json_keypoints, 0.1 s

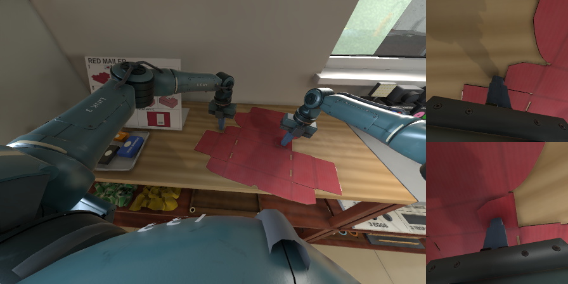R 598 -106 20, 0 15 -99, -1 -99 -15, 0. L 602 173 20, 1 0 -100, -2 -100 0, 0. Base. Head 21 46. Camera 103 29 448, 65 24 -72, 35 -94 0
{"right": {"points": [597.4, -123.4, 138.8, 597.9, -95.9, 21.6, 597.7, -115.7, 18.7]}, "left": {"points": [600.4, 173.8, 139.9, 601.3, 163.3, 20.0, 601.8, 183.3, 19.9]}, "base": [0.0, 0.0, 0.000], "head": [0.360, 0.800]}

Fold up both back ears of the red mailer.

{"right": {"points": [597.8, -123.0, 129.9, 597.8, -95.4, 12.7, 597.7, -115.2, 9.7]}, "left": {"points": [602.3, 169.8, 130.9, 602.8, 159.5, 11.0, 603.2, 179.5, 10.9]}}
